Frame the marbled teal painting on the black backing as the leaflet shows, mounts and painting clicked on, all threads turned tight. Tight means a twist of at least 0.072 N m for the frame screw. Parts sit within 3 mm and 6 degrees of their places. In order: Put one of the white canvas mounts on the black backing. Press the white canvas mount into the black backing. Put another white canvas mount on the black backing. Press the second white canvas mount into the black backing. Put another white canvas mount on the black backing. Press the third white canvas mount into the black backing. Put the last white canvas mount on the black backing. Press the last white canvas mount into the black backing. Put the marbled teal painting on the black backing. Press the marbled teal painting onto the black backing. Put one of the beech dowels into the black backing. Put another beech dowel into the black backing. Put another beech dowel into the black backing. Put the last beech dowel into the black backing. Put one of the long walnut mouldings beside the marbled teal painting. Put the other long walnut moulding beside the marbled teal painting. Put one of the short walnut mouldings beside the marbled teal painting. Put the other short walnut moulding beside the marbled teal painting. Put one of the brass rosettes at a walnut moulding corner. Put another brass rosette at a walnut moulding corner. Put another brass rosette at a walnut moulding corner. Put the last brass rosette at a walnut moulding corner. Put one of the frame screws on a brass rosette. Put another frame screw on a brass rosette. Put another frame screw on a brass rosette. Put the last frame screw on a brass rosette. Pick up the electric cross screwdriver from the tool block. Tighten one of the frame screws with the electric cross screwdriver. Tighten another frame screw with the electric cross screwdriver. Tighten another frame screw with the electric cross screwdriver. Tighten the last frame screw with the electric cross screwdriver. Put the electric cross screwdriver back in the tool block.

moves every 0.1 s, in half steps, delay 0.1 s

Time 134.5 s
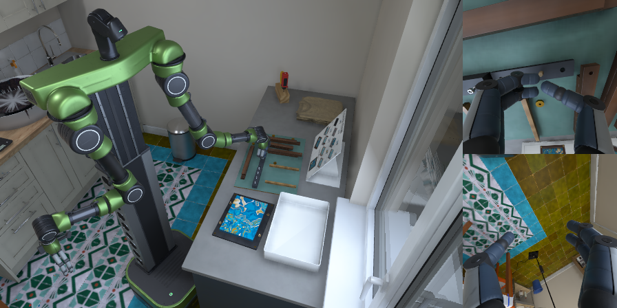C542 R314808429517594470575468442084t500449646i512550647m488550647e380763493 L537845631500600500550500587001t500510629i512491631m488492631e456761578

Li500501500m500501500
hold
L497498501
L497494501m500499500
L497490501498502499500t500503500i500497500m500497500
L497488501t500506500i500494500m500494500
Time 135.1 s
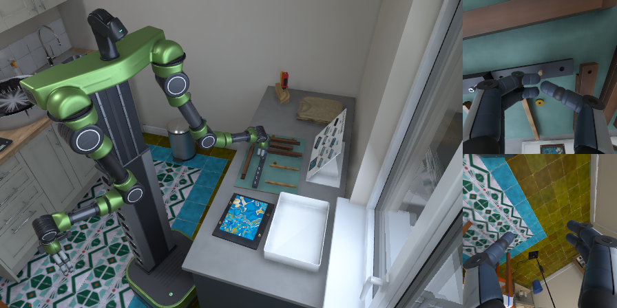C542 R314808429517594470575468442084t500449646i512550647m488550647e380763493 L538845631500600500550500587000t500509629i512492630m488492631e456761578

L497490501t500506500i500493500m500493500
Lm500495500
hold
hold
